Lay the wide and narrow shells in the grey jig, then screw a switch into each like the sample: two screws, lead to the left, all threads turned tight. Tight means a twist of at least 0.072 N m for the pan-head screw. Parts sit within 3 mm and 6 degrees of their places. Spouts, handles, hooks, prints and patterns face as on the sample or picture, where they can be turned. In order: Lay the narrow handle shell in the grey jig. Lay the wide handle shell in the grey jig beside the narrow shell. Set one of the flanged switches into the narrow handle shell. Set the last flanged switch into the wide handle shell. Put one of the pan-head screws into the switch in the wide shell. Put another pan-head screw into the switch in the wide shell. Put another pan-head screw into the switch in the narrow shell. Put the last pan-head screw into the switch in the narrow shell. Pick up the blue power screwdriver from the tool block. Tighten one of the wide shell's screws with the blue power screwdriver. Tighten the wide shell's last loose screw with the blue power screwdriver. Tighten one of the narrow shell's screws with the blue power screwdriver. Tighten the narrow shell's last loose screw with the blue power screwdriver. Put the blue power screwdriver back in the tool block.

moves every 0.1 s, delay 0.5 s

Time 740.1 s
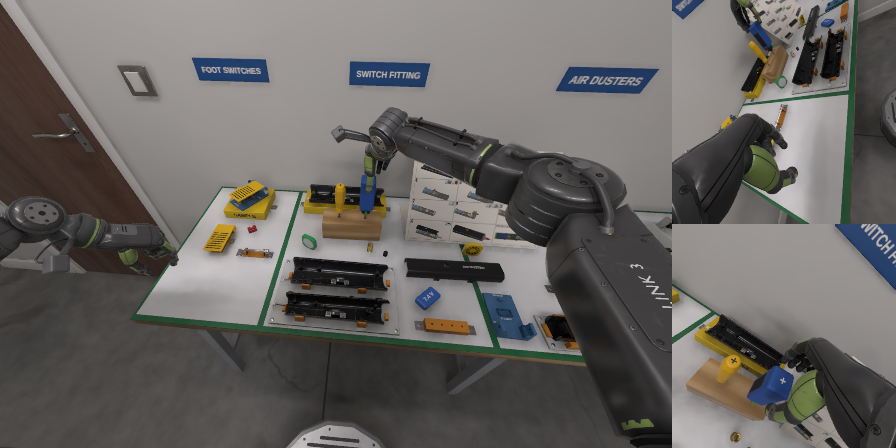C545 R522603397496600503511498599066t515506624i521587625m504587626r487587621l472590609e566549308 L397620337500600500417500444018t515476624i515430625m506457574r490460566l478461560e366559253

hold
hold
hold
hold
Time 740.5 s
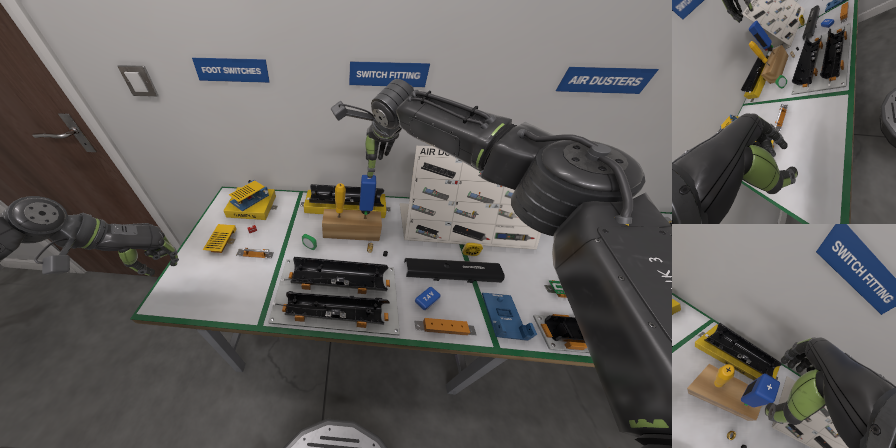C545 R522590397496600503511498599066t515506624i521587625m504587626r487587621l472590609e566543307 L397620337500600500417500444018t515476624i515430625m506457574r490460566l478461560e366559253

hold
hold
hold
hold
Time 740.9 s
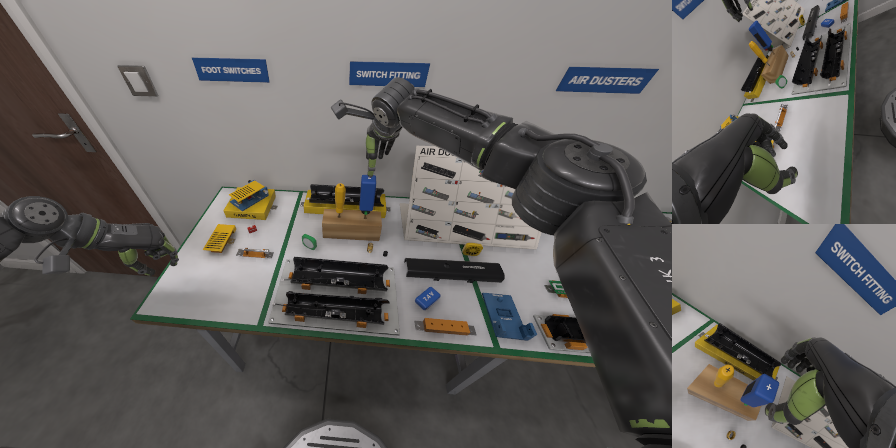C545 R522590397496600503511498599066t515506624i521587625m504587626r487587621l472590609e566543307 L397620337500600500417500444018t515476624i515430625m506457574r490460566l478461560e366559253

hold
hold
hold
hold
